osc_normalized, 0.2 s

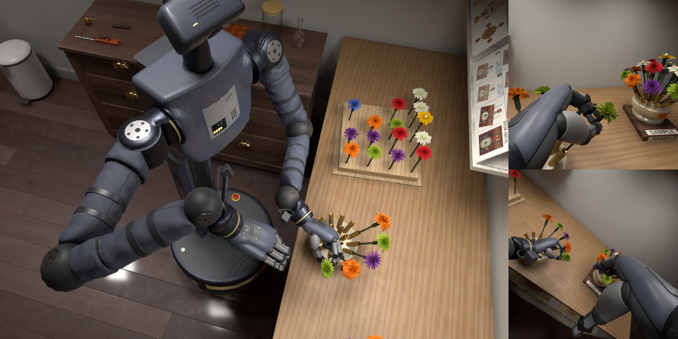R 442 -220 1240, 0 -1 -100, 87 49 0, 96, tips 15 -12 123, 21 106 124, 4 106 125, -13 107 122, -28 104 102. L 562 -57 992, 57 -49 -66, -81 -49 -33, 4, tips 15 -38 124, 24 -58 125, 7 -56 125, -10 -43 56, -22 -42 51. Base. Camera 650 -461 2076, -36 40 -84, 75 66 -1

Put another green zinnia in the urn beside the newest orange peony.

[0.000, 0.000, 0.000, 0.000, 0.000, 0.000, -1.00, 0.000, 0.000, 0.000, 0.000, 0.000, 0.000, 0.000, 0.000, 0.000, 0.000, 0.000, 0.000, 0.000, 0.000, 0.000, -0.005, 0.018, -0.022, 0.000, 0.005, -0.002, 1.00, 0.000, 0.000, 0.000, 0.000, 0.000, 0.000, -0.003, 0.007, -0.005, 0.000, 0.000, 0.000, 0.000, 0.000, 0.000, 0.000, 0.000, 0.000]
